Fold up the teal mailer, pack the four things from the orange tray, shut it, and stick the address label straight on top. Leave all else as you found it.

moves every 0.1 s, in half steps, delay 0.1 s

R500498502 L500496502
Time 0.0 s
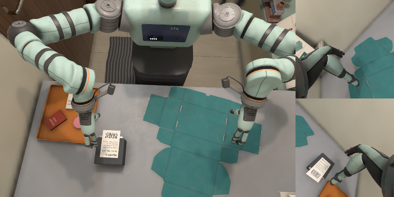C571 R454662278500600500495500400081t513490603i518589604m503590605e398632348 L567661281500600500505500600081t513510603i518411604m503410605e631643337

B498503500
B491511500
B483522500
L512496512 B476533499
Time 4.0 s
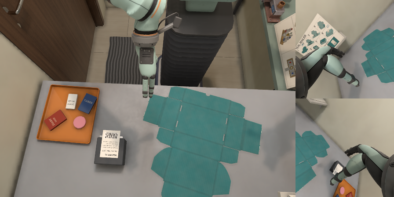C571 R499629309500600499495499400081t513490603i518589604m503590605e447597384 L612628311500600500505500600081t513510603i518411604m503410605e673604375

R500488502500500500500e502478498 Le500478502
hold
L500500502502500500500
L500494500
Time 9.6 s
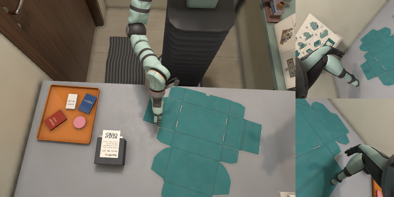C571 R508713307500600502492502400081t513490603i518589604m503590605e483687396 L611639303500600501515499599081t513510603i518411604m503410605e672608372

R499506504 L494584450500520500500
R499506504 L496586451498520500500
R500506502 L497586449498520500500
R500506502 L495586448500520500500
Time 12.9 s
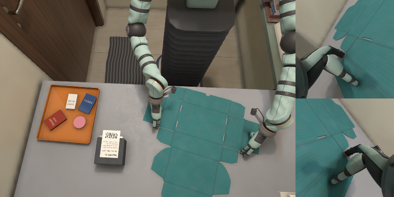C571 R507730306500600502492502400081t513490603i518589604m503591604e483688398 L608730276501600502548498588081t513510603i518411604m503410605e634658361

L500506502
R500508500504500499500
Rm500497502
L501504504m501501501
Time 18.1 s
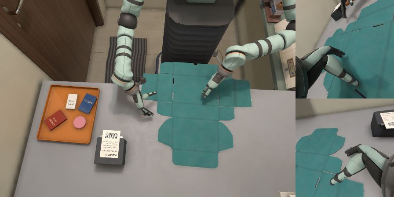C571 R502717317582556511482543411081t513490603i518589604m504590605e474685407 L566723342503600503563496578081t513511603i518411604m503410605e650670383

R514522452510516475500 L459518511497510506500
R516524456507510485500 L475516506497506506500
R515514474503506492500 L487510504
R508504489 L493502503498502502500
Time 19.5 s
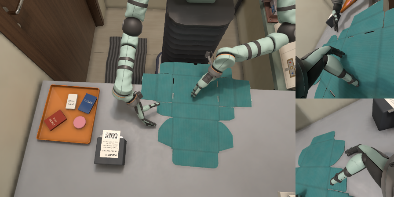C571 R506722307590543506481550416081t513490603i518589604m504590605e479681397 L560727343500600501568499574081t513511603i518411604m503410605e645673384

R501498504 L502510502500500498500
R501498508 L503522505
R502500511 L503520507503500496500
R502500511 L507518509505500495500
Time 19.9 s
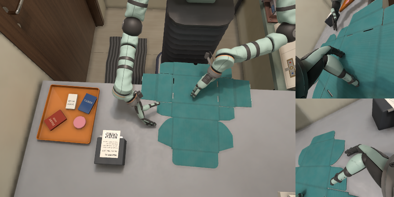C571 R506722308590543506481550416081t513490603i518589604m504590605e479682398 L560730343501600501567499574081t513511603i518411604m503409604e644674384

R501502508 L507518507495500495500
R501502506 L505516507484500497500m502504503
L503512507480500499500m501506503
L503510507478500498500
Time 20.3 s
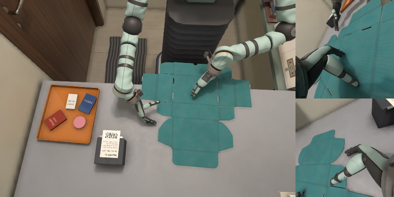C571 R506723310590543506481550416081t513490603i518589604m504590605e479682400 L560730344502600492567505574081t512512603i518411604m503407604e645676387

L505510509476500500500m501506502
L505510509473500502500t501497501
L505510507473500502500e505520529
R506498501 L505512505475502502500t502496501m502506501
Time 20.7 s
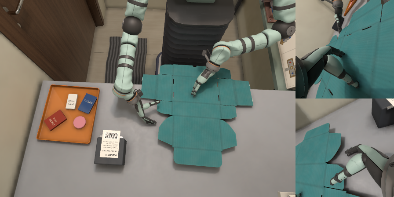C571 R506723310590543506481550416081t513490603i518589604m504590605e479683400 L560730344502596471567520571081t512513602i518411604m503408605e646682395

R529498497 L506512503484502501500m502507501
R556498495 Lt502495502
R566498495 L504512499m502508501
R568498493 L504512499500500500500
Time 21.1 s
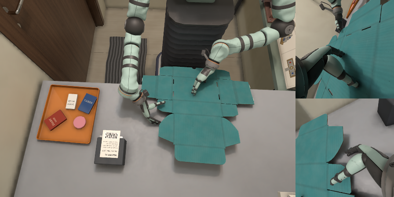C571 R515723309590543506481550416081t513490603i518589604m504590605e483684400 L560730345501593464567525569081t512512603i518411604m503409605e646683397

R566496495 Lt503495502m502508501
R562496494e519502497 Lt503495502
R554498495e511498496
R545494498496500499500e507498497 L504512499502500500500t503494502
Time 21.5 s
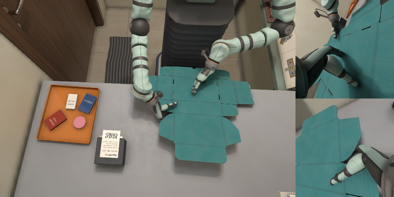C571 R527723308590543506481550416081t513490603i518589604m504589605e487684399 L560730345502593464567525569081t512512603i518411604m504410605e646683397

R527478507486494502500e496506513 L503512496512500500500t503494502m502507502
R507464517475486504500 L503512492520500499500
R498460524471480503500 L503512492527500498500t502492502
R494460525471478501500 L501514492529500499500m502505502
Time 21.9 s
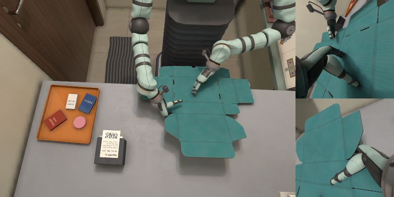C571 R532718310589545506486539409081t513490603i518589604m504589605e486686401 L561730345502596474567519572081t514512603i518411604m503412605e646681394

R491462527472476499500 L501514494529500499500t501492502
R491466529474474498500 L501516494531502497500
R490468533479472494500 L501516496531502495500m502504502
R490468533483468495500i502498501 L502516498529500495500
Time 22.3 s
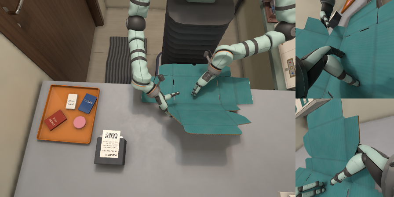C571 R530711317588546513504520402081t513490603i517591604m504589605e482688407 L561730344502600493567504574081t514511603i518411604m503412605e645677388

R492472537487466496500 L502516502521500497500t500493502m503503503
R491478539487466494500i502497501 Lt499501500m503502503
R493482543487468492500 Lt498505499m503501503
R492486549485468491500i502498501
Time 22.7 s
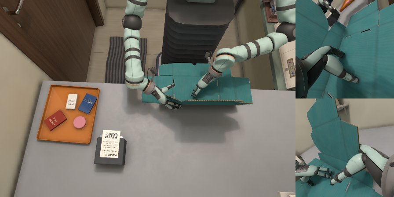C571 R527705327584544531532507405081t513489603i518589604m504589605e477687408 L560730343501600501567499574081t514507604i518411604m503413605e645674385

R492496556483470491500 Lt499503499m503500503
R494502558483474491500 L501520504
R496506556487482494500i501497501 Lm503500503
R496508544493490495500i500497501 Lt500501500
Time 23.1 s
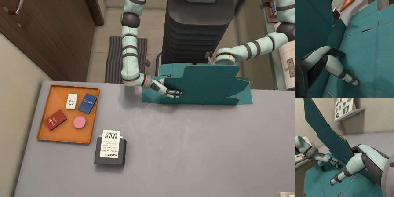C571 R526705340580544541548493413081t513489603i519589604m503591605e475689414 L561730343500600500567500574081t513510603i518411604m504412605e645674385

R484500501502500500500 Lm502499503
R466492460509510506500e490486474
R451492445513518506500m500498500e487482469 Lm502499502
R438498447515522507500i499499500m500499500
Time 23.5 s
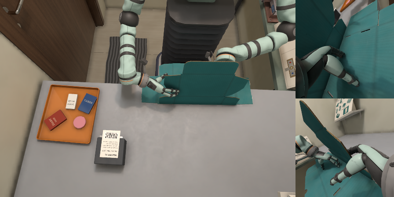C571 R520705335581544538543498410081t513489603i519588604m503590605e473687412 L561730343500600500567500574081t513511603i518411604m504412606e645674385

R427504453515526507500
R422512460513528508500i499499500 Lm502498501
R428534469509526518500
R443556478506522525500i500501500 Lm503497501
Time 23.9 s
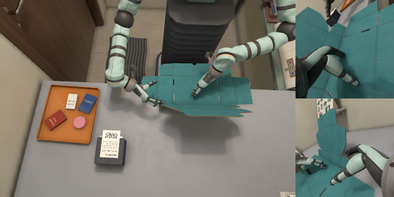C571 R504708327584548526525510404081t513489603i518587605m504589605e468683410 L561730343500600500567500574081t513511603i518411604m503412606e645674385

R463572490503516531500i500502500 Lm503497501
R480576499499510532500
R490554500498504524500
R494528499500502514500 Lm502496500
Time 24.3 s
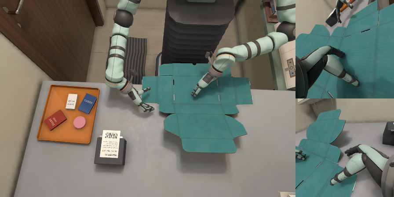C571 R498723326574564520514514402081t513489603i518588604m504589605e468685411 L561730343500600500567500574081t513511603i518411604m504411606e645674385

hold
R498502498
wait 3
Lm502496502
R499502496
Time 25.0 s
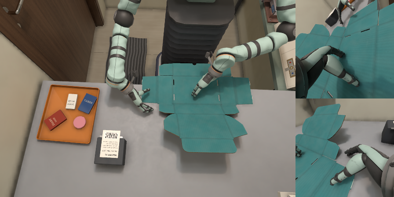C571 R498725326573566519513514402081t513489603i518588605m504589605e468685412 L561730343500600500567499574081t513511603i518411604m503411605e645674385

hold
R499502496 Lm503495501
R499500496
hold
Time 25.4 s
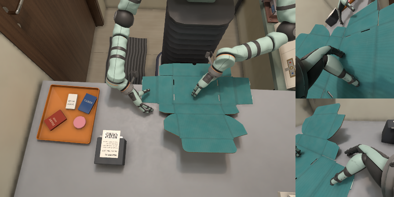C571 R498725325573566519513514402081t513489603i518588605m504589605e468685411 L561730343500600500567500574081t513511603i518411604m504411605e645674385

R500500498
R522502490500496500500
R550502482500490500500
R549494486497482504500
R533484496492476509500 Lm502494501
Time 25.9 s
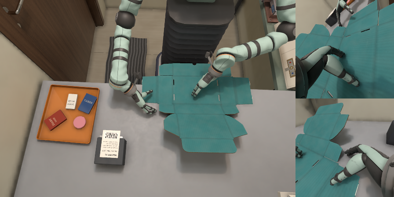C571 R505725323571566523518514403081t513489603i518588605m504589605e472684407 L561730343500600500567500574081t513511603i518411604m504411605e645674385

R515478507487468514500
R502474514483462517500 Lm502494501
R498476514483462517500
R500478510483462517500i501502499
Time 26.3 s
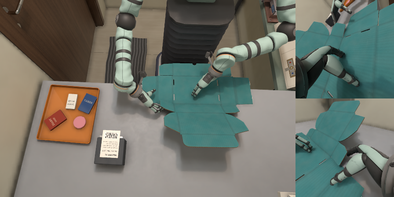C571 R508722325558575530538508408081t513489603i517588604m504589605e470682405 L561730343500600500567500574081t513511603i518411604m504411605e645674385

R503480507481460515500
R505484505481460515500e504492487
R508486503480462513500 Lm502493500
R510488502478462512500
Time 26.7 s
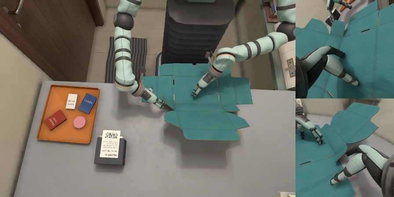C571 R508717328536588532565501424081t513489603i517587605m504589605e470680401 L561730343500600500567500574081t513511603i518411604m503411605e645674385

R510490500478462510500i501504499
R513492498476462508500
R515494494477462506500i501504498
R517496493477462504500
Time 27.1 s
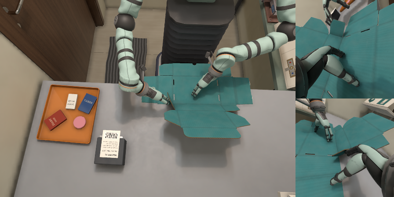C571 R510716328520595524585495447081t513489603i517589604m504589605e471678398 L561730344500600500567500574081t513511603i518411604m503411605e645674385

R521498485475462504500
R526500480471464501500
R535506476472466499500i501502500
R543512473472470499500
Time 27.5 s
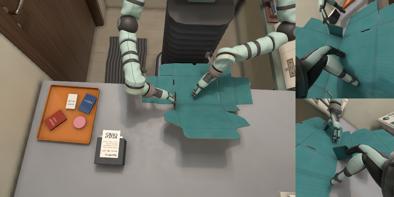C571 R516716324514599508596489474081t513489603i518590603m503589605e477677394 L561730344500600500567500574081t513511603i518411604m503411605e645674385

R547520474480480501500i501500500m500501500 Lm503493500
R549530476i500498501
R538530478500498502500i499498501m500503500
R523526482
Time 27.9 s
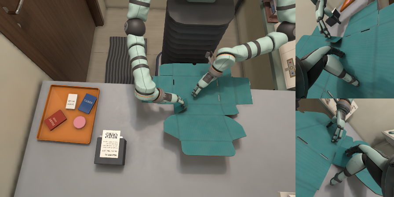C571 R526721319513599499598487488081t513489603i519591604m503588606e485676389 L561730344500600500567500574081t513511603i518411604m504410605e645674385

R510516488 Lm502493500
R499504496m500502499
R487474506
R477442516
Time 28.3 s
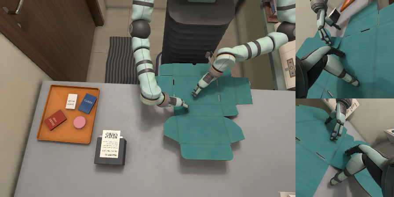C571 R529724317512599499599488488081t513489603i518590604m504590605e487675388 L561730344500600500567500574081t513511603i518411604m504410605e645674385

R474434536494502499500
R476438555484502497500m500499500
R483454576473502493500e457552596
R488472593465502490500e472562625 L498518502
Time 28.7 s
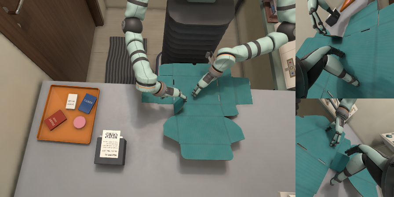C571 R524709327513599489598486488081t513489603i518590604m503591605e475683403 L561730344500600500567500574081t513511603i518411604m504410605e645674385

R491488602461504489500e487560644 L498494500505502495500m501494501
R494500606459504491500e506552655 L500462498500504498500
R500518604463504494500e529542659 L505456493500518500500m499502501
R505538600466504496500e548526658 L516476491502536500500m499506500
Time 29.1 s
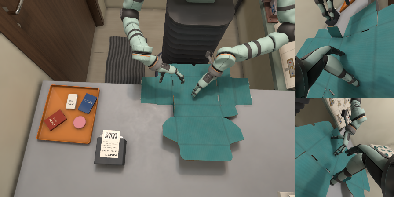C571 R523708348518590460597476491081t513489603i518590604m503590605e477695437 L561725343501600500570500572081t513511603i518411604m505403606e647671383

R506550596468506499500e559510654 L518490489502544500500m499506500
R507558590471506501500e551492643 L518494487500546500500
R507562587471506501500e531474627 L518498487502548500500
R508562585471504501500e519464615 L517498485502548500500
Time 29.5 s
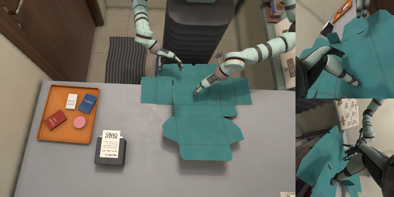C571 R524719368517577439596474493081t513489603i518590604m504590605e487694469 L565724340501600500589499545081t513511603i518411604m504410606e651659375

R506558580474504500500e506460594 L515498482500546500500
R504552572476504500500 L515498486500546500500
R501536551482504501500 L512514490500538500500
R501518529490502500500 L509536493500528500500
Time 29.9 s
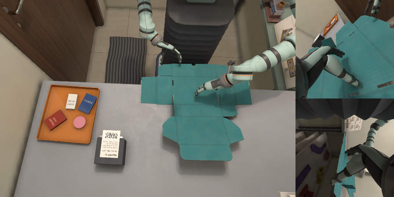C571 R525731384514564425596472495081t513489603i518590604m504590605e490686486 L568724336501600500599499512081t513511603i518411604m504410606e649655372

R502506513496500501500 L511540498501516496500
L510532502499506492500
L510522502499500492500
Lm499503501
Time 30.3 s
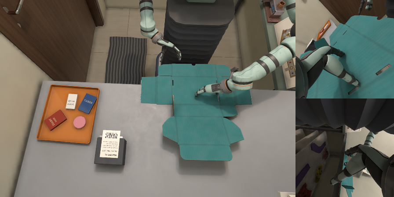C571 R526733386514562422596473495081t513489603i518590604m504590605e491686487 L570730336502600499600498502081t513511603i518411604m504407604e646658373

Lm499506502
hold
Lm499508504
Lm499509504
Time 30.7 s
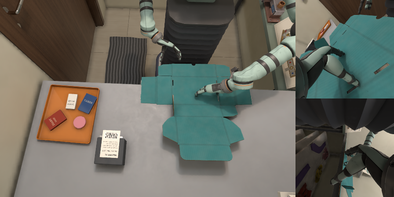C571 R526733386514562423596473495081t513489603i518590604m504590605e491686487 L570730336501600499600499502081t513511603i518411604m504406603e647658373

R500512498
R507548497e491510482 Lm499510504
R512564488500498500500e491518468 Lm499511504
R514544468e497524459 Lm499512504
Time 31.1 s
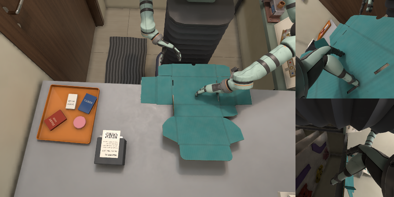C571 R527740386514562422596472495081t513489603i518590604m504590605e491688483 L570730336501600499600500502081t513511603i518411604m503406604e647658373

R515510460502500500500e480518460 Li500499500
R513478474506500501500e459502477 Lm500512504
R508454487512498502500e457494493 Lm499513504
R511444494518498501500e472496495
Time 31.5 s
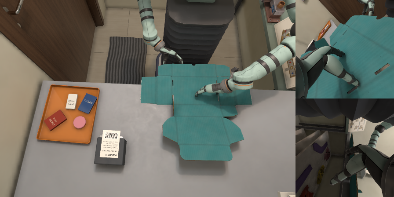C571 R530740380514564424596473495081t513489603i518590604m504590605e484689477 L570730336500600499600500502081t513511603i518411604m504407604e647658373

R514438490522498500500e489502492 Lm499514504
R516438480524498502500m498502500e506510479 Li500499500
R517444471528500503500m497503500e514520464 Lm500514503
R518450465532504501500e517526446
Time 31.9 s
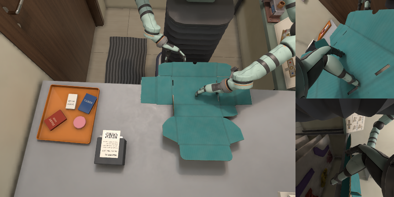C571 R532728379514576436597476493081t513489603i518590604m506586606e484691473 L569730336500600499600500502081t513511603i518411604m503408605e647658373

R515458462536506502500m496505499e516526432 Lm500514503
R513464460538508503500m496505499e512524421 Lm500515503
R511472457538508503500m496506499e509520414
R512478455536512502500
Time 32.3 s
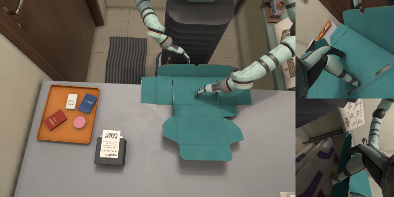C571 R535721372510590458597482483081t513489603i518590604m504588606e486696457 L569730336500600499600500502081t513511603i518411604m503409605e647658373

R512484455534516504500m497505499e505510414
R512492455532520505500m497505499e492504415 Lm500516503
R511502457530522505500e501500425
R511510461528522505500m497505499e512498441
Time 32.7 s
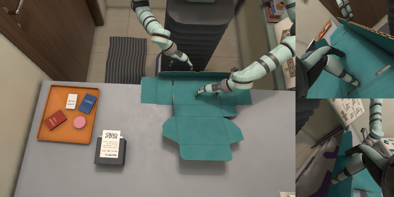C571 R537718364503598481594491467081t513489603i518590604m503589605e486698439 L569730336500600499600500502081t513511603i518411604m504409605e647658373

R512518466524522504500m497505499e505496450 Lm499516502
R511522471517520505500m498505499e499496461
R506520479511516504500 Lm499517502
R502516486m498506499
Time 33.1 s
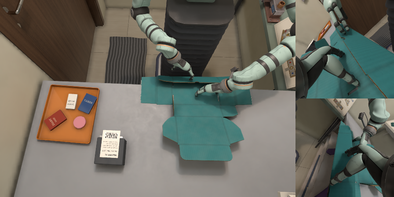C571 R539721359499600495589498454081t513489603i518590604m503589605e486697432 L569730336500600499600500502081t513511603i518411604m503409605e647658373

hold
Rm496507500
R499502496503498505500 Lm502517503
R493474503500494502500m495508500
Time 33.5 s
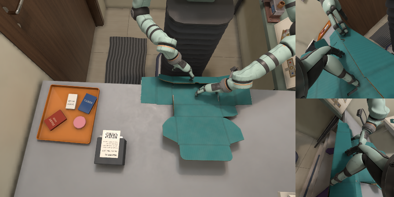C571 R539721359500600495587498451081t513489603i518590604m505588604e486697431 L569730336501600499600499502081t513511603i518411604m502410605e647658373

R482452513498490500500
R458456529498494500500 Lm501518503
R438474544m498501500e453492547
R422494554504504501500m500498501e452490567 Lm499518503
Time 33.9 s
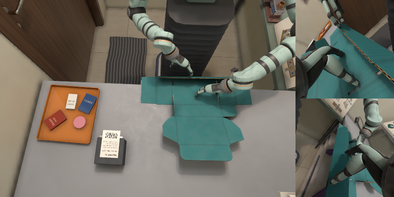C571 R532713363500600493589497455081t513489603i518590604m500596604e478695436 L569730335500600499600500502081t513511603i518411604m505409605e647658373

R413508556506508501500m502495501e450484577
R411514556508510501500m503495501e452478581 Lm499518503
R414514552508508501500i500498501e458474578 Lm499519503
R420512549506508501500e465472573
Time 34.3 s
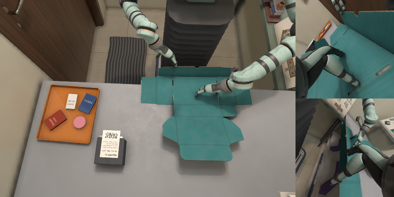C571 R513715376501600497586498450081t513489603i518590604m502592605e468691454 L569730336500600499600500502081t513511603i518411604m504409605e647658373

R436508540506508501500m501498500e473476560
R461504524m501498500
R482502509
hold
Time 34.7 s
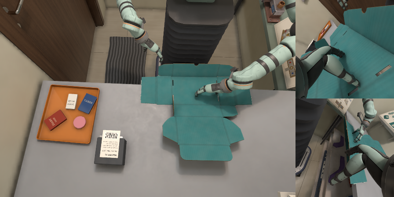C571 R501717383500600499584499446081t513490603i518589604m504590605e464687463 L569730336500600499600500502081t513511603i518411604m503410605e647658373

hold
R502498498
hold
R507512497496504499500
R515550493484512497500
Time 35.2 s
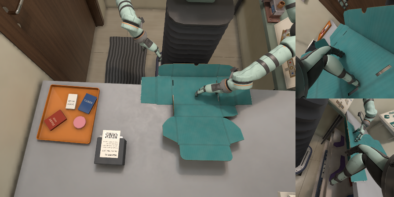C571 R501717384500600499584499446081t513490603i518589604m504589605e465687464 L569730336500600499600500502081t513511603i518411604m503410605e647658373

R523576486476516496500e599526551
R523572473476514498500e588522529
R515546462490508498500e544518489
R498506453515500496500e483514436
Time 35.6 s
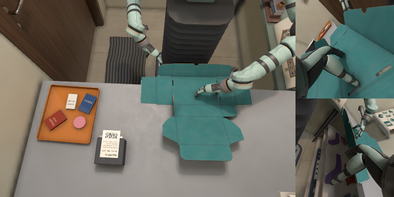C571 R504730380502599485579489439081t513490603i518589604m504589605e480691470 L569730336500600499600500502081t513511603i518411604m503410605e647658373

R487474443529490495500e439506396
R491464436529478497500m499501500e430496378 Lm501520502
R501462435520470499500e444486379
R515464438508466503500e466484391
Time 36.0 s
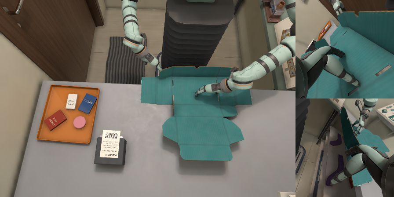C571 R503727368505600503585497447081t513489603i518589604m504589606e468692444 L569730336500600499600500502081t513511603i518411604m504410605e647658373

R533468441497462506500e488486405
R547474449491458505500e504490416
R558482459491458505500
R566492473493458503500m500501499 Lm499518503
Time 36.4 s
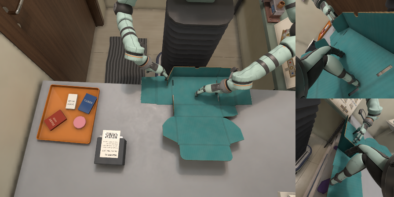C571 R510721356501600502597500475081t513489603i518589604m503589606e468689424 L569730335500600499600500502081t513511603i518411604m504411605e647658373

R569500486498458500500
R569510502500458500500
R559516512500462500500i500502499e533506475
R540516517500472500500
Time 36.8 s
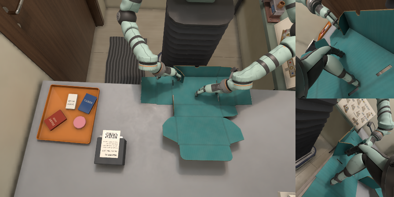C571 R524723354499600500600501507081t513489603i518588605m503590605e474689414 L569730336500600499600500502081t513511603i518411604m504410605e647658373

R524512514500482498500i500502499m500499501
R511506508500490498500i500504499
R506502503500496500500i500505498
Ri501505498
